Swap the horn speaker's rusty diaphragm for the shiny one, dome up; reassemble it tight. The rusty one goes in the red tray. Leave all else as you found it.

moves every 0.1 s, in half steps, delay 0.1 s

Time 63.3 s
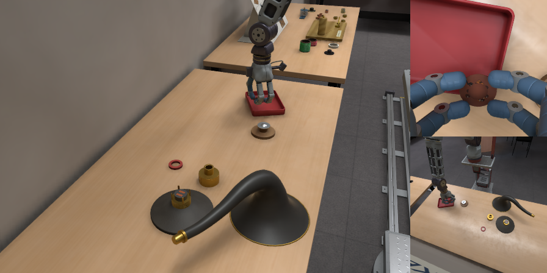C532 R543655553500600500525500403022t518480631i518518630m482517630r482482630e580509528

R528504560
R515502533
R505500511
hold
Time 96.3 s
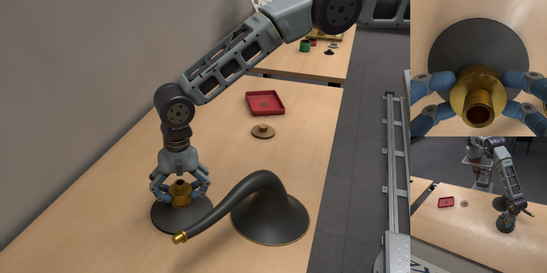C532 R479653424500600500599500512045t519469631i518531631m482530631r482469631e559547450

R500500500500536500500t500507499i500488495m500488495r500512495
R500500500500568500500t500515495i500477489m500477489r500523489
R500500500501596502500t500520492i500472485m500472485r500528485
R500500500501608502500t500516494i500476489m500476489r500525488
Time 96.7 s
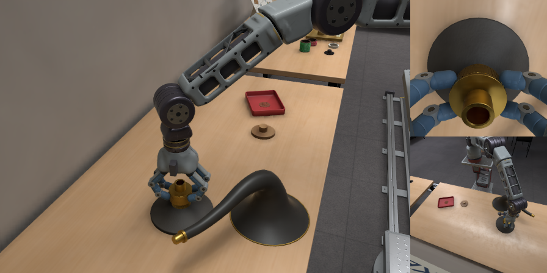C532 R479653423500600500597500474042t519471632i518528630m482528629r482471630e559547450

R500500500500610500500t499511496i500482493m500482493r500519492
R500500500500612500500t499507498i500488496m500489496r500513495
R500500500500612500500t499504499i500492498m500493498r500509497
R501500502498612501500t500502499i500495499m500496499r500506498
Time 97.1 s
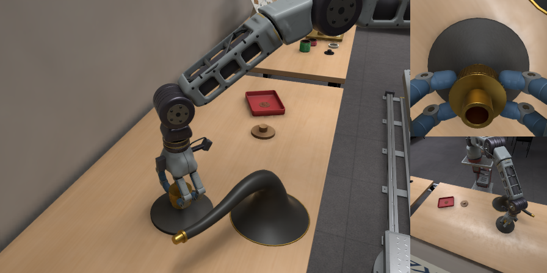C532 R479653423500600501547500412042t519470632i518528630m482528630r482471630e559548450

R501500502499610503500t500501500i500498500m500498500r500504499
R501500502501610502500t500504498i500492497m500493497r500509496
R500500500500612500500t500505498i500490496m500490496r500511496
R500500500500612500500t500503499i500494498m500494498r500507497
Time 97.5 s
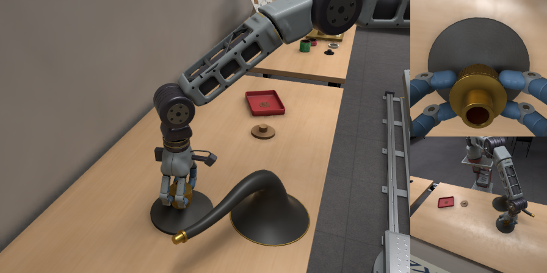C532 R479653423500600500467500405042t519470632i518528630m482528630r482471630e559547450

R500500500500610500500t500501500i500496499m500496499r500505498
R503500501500610500500t500499500i500498499m500498499r500503499
R503500501501612502500i500499500m500499500r500502499
R502500499501612502500t500499500i500500499m500501500r500501499
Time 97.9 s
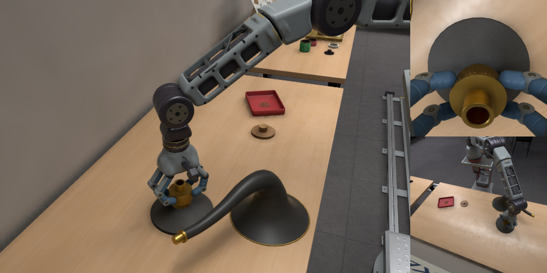C532 R479653424500600500408500460043t519470632i518529630m482529630r482471630e559548450

R500500500500610500500t500503499i500494498m500494498r500506498
R500500500500610500500t500508498i500486495m500486495r500513495
R500500500501612502500t500514495i500479491m500479490r500521490
R502500499501612502500t500510497i500484494m500485494r500516493
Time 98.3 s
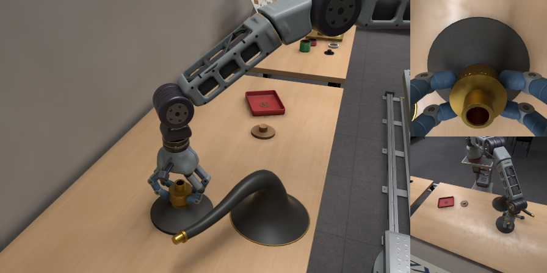C532 R479653424500600500408500540042t519470632i518529630m482528630r482471630e559548450

R502500499500610500500t500506498i500488496m500489496r500512496
R500500500500610500500t499503499i500492497m500492497r500508497
R499500498501612502500t499502499i500494498m500495498r500505498
R499500498501612502500t499500500i500497499m500497499r500503499
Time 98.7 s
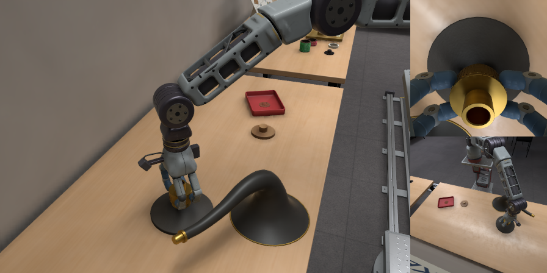C532 R479653424500600500467501594042t519470632i518529630m482528630r482471630e559548450

R499500498501610502500i500498499m500499499r500502499
R500500500501610502500t500499501i500499500m500499500r500501500
R500500500500610500500t500501500i500497499m500497499r500503499
R500500500500608500500t500506498i500489496m500490496r500510496
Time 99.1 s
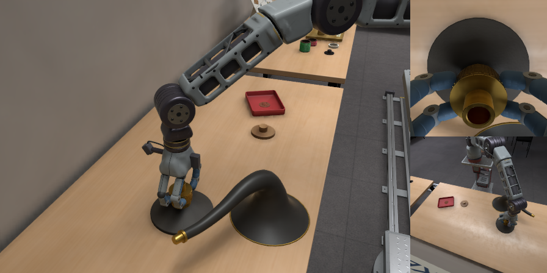C532 R479653424500600500547500589044t518470633i518529630m482529630r482471630e559547450

R500500500500598500500t500512495i500481492m500482492r500518492
R500500500501562502500t500514495i500480491m500480492r500521491
hold
Rt500513495m500481492r500520491
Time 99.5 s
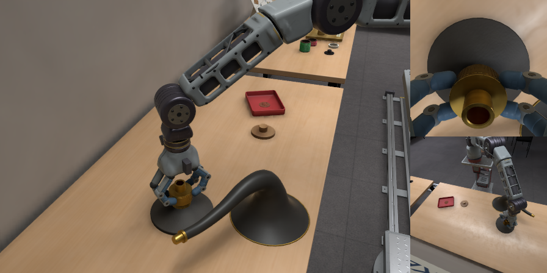C532 R479654424499600500587501549042t518470633i518529630m482528630r482471630e559547450

hold
Rt500510496i500485494m500486495r500515494
Rt500503499i500495499m500495499r500505499
Rt500500501i500500501m500500501r500500501
R500500500499496498500t500499501i500501500m500501500r500499500
R500500500499492498500
R500502500500474500500t500499501i500501499m500501499r500499499
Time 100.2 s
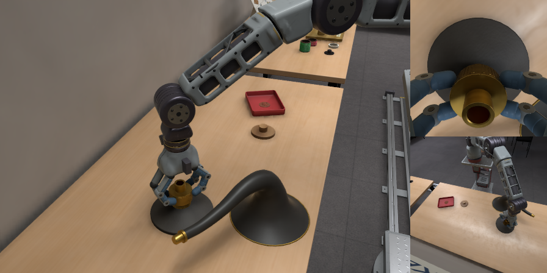C532 R479653424500600500586500551044t518470633i518530630m482529630r482470631e559547450

R500500500500452500500t500497504i500503501m500503501r500498501
R500500500500426500500m500503501r500497501
R500500500500404500500m500503501r500498501
R500500500500392500500t500501499m500501501
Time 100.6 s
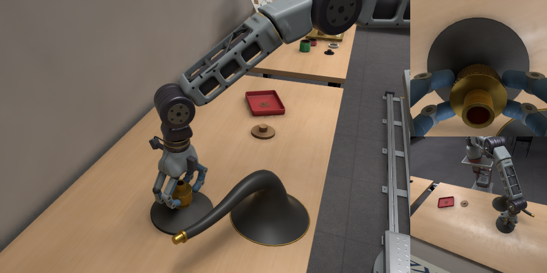C532 R479653424500600500557500582049t518467637i518532631m482532631r482468631e559547450

R500500500500390500500t500500498i500502503m500502503r500498503
R500500500500390500500t500500498m500502503
R500500500502390499500t500498498
R500500500501390497500
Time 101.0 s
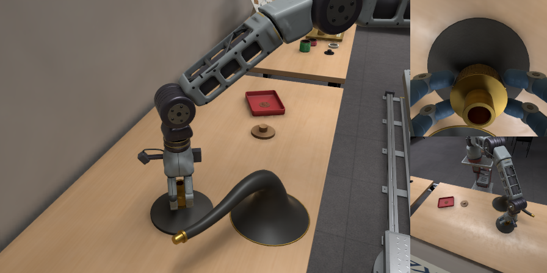C532 R479653424499600500470500595052t518467635i518534634m482534634r482466634e559547450

R500500500499390498500
R498500501500392500500
R500500500500392500500
R499500498499390498500
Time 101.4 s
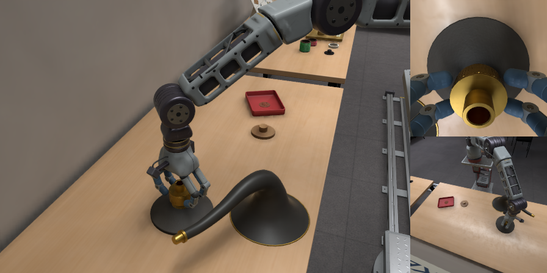C532 R479653424500600500415500553053t518466634i518534634m482534634r482466634e559547450

R500500500499390498500
R500500500500390500500
R500500500500390500500
R500500500500390500500
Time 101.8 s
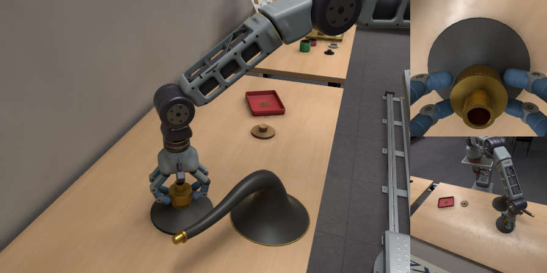C532 R479653424500600500403500474053t518466634i518534634m482534634r482466634e559547450

R500500500499392498500
R500498500499392498500
R500500500500390500500
R500500500500390500500
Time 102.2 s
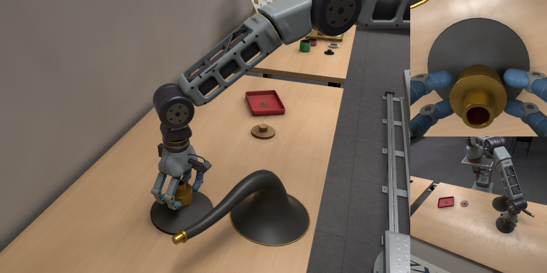C532 R479653424500600500452500412053t518466634i518534634m482534634r482466634e559548450

R500500500502390499500
R500500500502390499500
R500500500500390500500
R500500500499390498500
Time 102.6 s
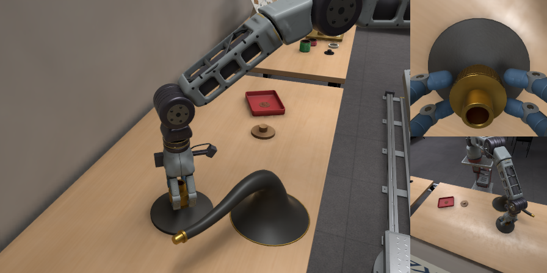C532 R479653423500600500532500405053t518466634i518534634m482534634r482466634e559548450

R500500500499390498500
R500500500500392500500
R500500500500392500500
R500500500500394500500
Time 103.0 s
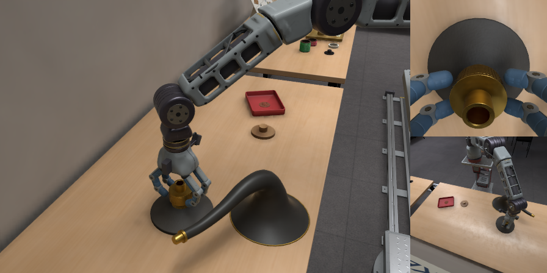C532 R479653424500600500591500458053t518466634i518534634m482534634r482466634e559548450

R500500500500402500500
R500500500500440500500
R500500500500478500500
hold
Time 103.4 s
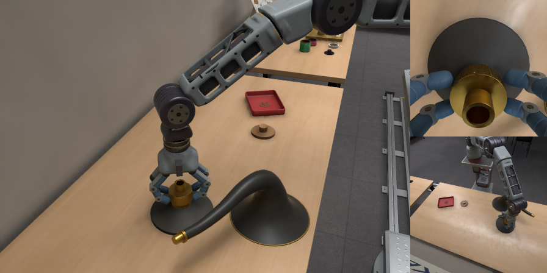C532 R479654424500600500599500513053t518466634i518534634m482534634r482466634e559547450

hold
Rt500502498i500498498m500498498r500502498
R500500500500502500500t500506497i500495497m500495497r500505497
hold
R500500500500506500500t500503498i500496498m500496498r500504498
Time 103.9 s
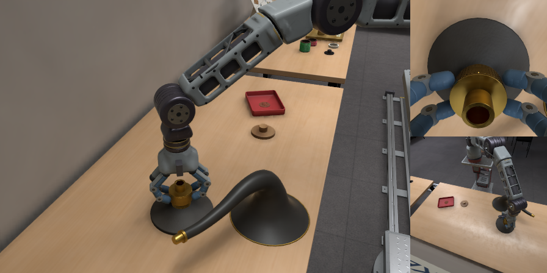C532 R479653424500600500599500513046t518469632i518531632m482532632r482469632e559547450

R500500500500518500500t500500501i500496499m500496499r500504499
R500500500500536500500t500510498i500483494m500483494r500517494
R500500500500568500500t500518493i500473486m500473486r500527486
R500500500500596500500i500474487m500475487
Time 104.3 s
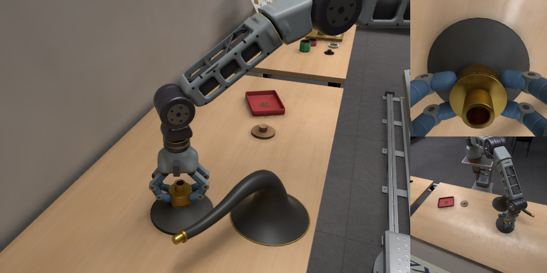C532 R479654424500600500599500484042t518470632i518529631m482528631r482471631e559547450

R500500500500608500500t500513495i500479491m500480491r500521491
R500500500500612500500t500509497i500486495m500486495r500515495
R500500500500612500500t500505498i500492497m500492497r500509497
R500500500501610502500t500503500i500495499m500495499r500506499
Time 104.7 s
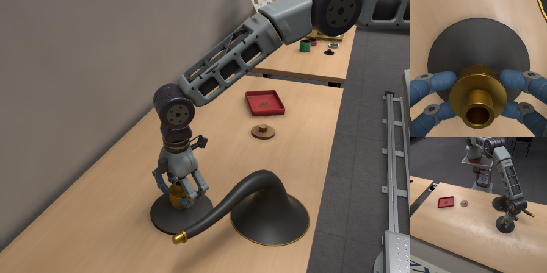C532 R479654424500600500564500423042t518470632i518529631m482528631r482471631e559548450

R500500500501610502500t500501500i500497500m500498500r500503499
R500500500500612500500t501500500i500499500m500499500r500501499
R500500500498612501500t500503499i500495499m500495499r500506498
R500500500501610502500t500508497i500488496m500489496r500513495
